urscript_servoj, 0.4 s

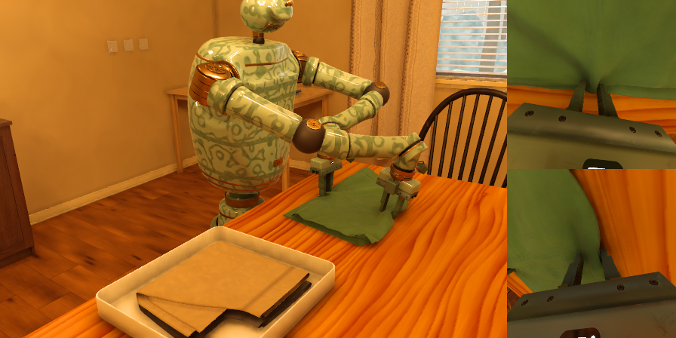R joints 74 -5 -74 42 106 -109 3, 531 11 778, -22 6 -97, 95 -23 -23, 32. L joints 83 23 -111 124 88 -91 121, 301 63 777, -1 -1 -100, -25 -97 1, 23. Torso joints 282. Base. Camera 875 -1209 1332, -53 78 -32, 83 55 -3
servoj([1.2870, -0.0896, -1.2876, 0.7359, 1.8434, -1.8966, 0.0533]) # right
rq_move(180) # right
servoj([1.4474, 0.3942, -1.9440, 2.1683, 1.5393, -1.5951, 2.1048]) # left
rq_move(203) # left
set_torso([0.282])
set_base([0.000, 0.000, 0.0000])

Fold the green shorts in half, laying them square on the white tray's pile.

servoj([1.3002, -0.1702, -1.2474, 0.5356, 1.9147, -1.9526, -0.0344]) # right
rq_move(210) # right
servoj([1.4448, 0.3914, -1.9483, 2.1646, 1.5364, -1.5978, 2.1071]) # left
rq_move(226) # left
set_base([0.000, 0.000, 0.0001])
